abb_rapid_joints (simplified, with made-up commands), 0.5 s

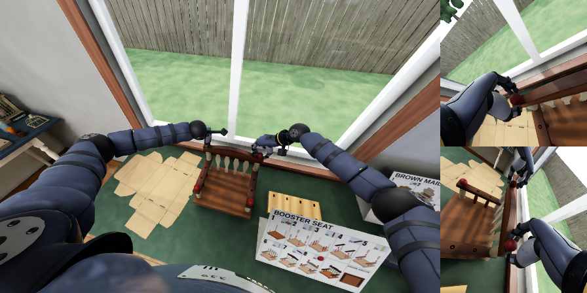R joints 60 26 -71 70 84 -54 -36, 607 -62 296, 0 0 -100, 36 93 0, 31, tips 15 23 124, 24 70 125, 6 70 125, -10 40 66, -22 39 59. L joints 61 42 -81 93 32 -66 73, 612 211 297, 1 0 -100, -98 -20 0, 31, tips 15 -24 124, 24 -70 125, 6 -70 125, -10 -42 63, -22 -40 58. Torso joints 929. Base. Head 14 49. Camera 125 19 877, 63 16 -76, 25 -97 0
T_ROB_R: MoveAbsJ [60.2,25.9,-70.8,70.3,83.6,-54.0,-35.6], v10, fine, tool0;
T_ROB_R: g_MoveTo 31.3;
T_ROB_R: Set_thumb [15.0,23.4,124.3];
T_ROB_R: Set_index [23.7,69.6,125.1];
T_ROB_R: Set_middle [6.3,69.8,125.0];
T_ROB_R: Set_ring [-9.8,40.1,65.8];
T_ROB_R: Set_little [-21.6,39.2,59.4];
T_ROB_L: MoveAbsJ [61.3,41.9,-80.7,92.6,32.5,-66.0,73.1], v10, fine, tool0;
T_ROB_L: g_MoveTo 30.8;
T_ROB_L: Set_thumb [14.7,-23.8,124.2];
T_ROB_L: Set_index [24.1,-69.5,125.3];
T_ROB_L: Set_middle [6.3,-69.8,124.9];
T_ROB_L: Set_ring [-9.9,-41.8,62.7];
T_ROB_L: Set_little [-21.7,-39.5,58.0];
Set_torso [929.0];
Set_base [0.0,0.0,0.0];
Set_head [14.4,49.3];

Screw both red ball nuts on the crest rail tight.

T_ROB_R: MoveAbsJ [66.8,11.4,-70.5,39.5,101.9,-79.5,-90.7], v300, fine, tool0;
T_ROB_R: g_MoveTo 30.3;
T_ROB_R: Set_thumb [15.0,24.9,124.3];
T_ROB_R: Set_index [23.7,69.7,125.1];
T_ROB_R: Set_middle [6.3,69.9,125.0];
T_ROB_R: Set_ring [-9.8,40.2,66.0];
T_ROB_R: Set_little [-21.4,39.3,59.6];
T_ROB_L: MoveAbsJ [60.1,26.2,-74.9,79.2,28.9,-99.0,109.2], v150, fine, tool0;
T_ROB_L: g_MoveTo 29.6;
T_ROB_L: Set_thumb [15.2,-25.7,124.2];
T_ROB_L: Set_index [23.6,-68.0,125.3];
T_ROB_L: Set_middle [6.3,-68.7,124.9];
T_ROB_L: Set_ring [-9.9,-40.2,65.4];
T_ROB_L: Set_little [-21.6,-39.5,59.2];
Set_head [14.5,49.3];
